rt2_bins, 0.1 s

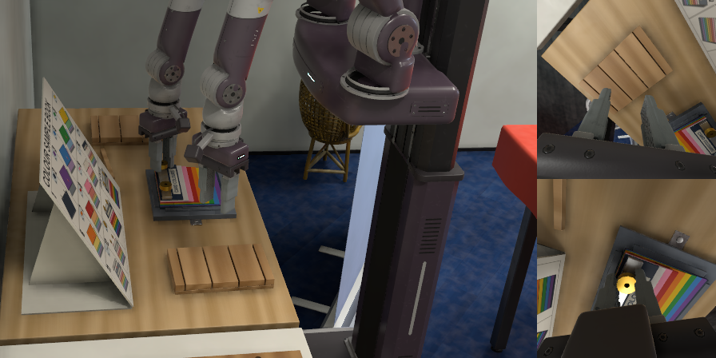R 431 -44 58, 0 0 -100, -85 -53 0, 24. L 369 301 168, -1 0 -100, 63 -78 -1, 40. Base. Camera 628 1668 996, -22 -85 -49, -98 20 9

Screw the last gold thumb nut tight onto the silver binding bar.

0 128 128 128 128 128 86 219 128 128 128 128 128 128 146 128 128 128
